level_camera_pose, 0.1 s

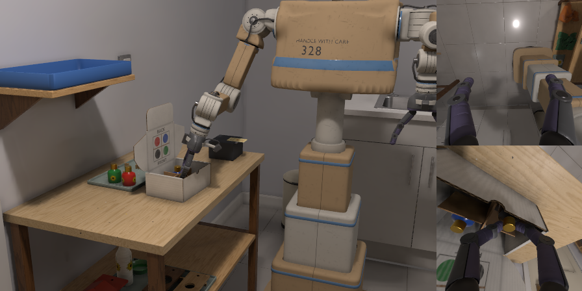R -116 502 1427, -36 93 -2, 6 0 -100, 16, tips 0 -17 145, 0 16 146. L 588 357 1300, 0 100 0, -93 0 37, 126, tips 0 75 146, 0 -74 147. Base. Camera 574, 0 27 96, 100 0 0
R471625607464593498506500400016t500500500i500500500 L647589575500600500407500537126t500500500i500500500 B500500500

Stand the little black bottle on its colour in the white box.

R471626607464593497506499400002t500504499i500494498
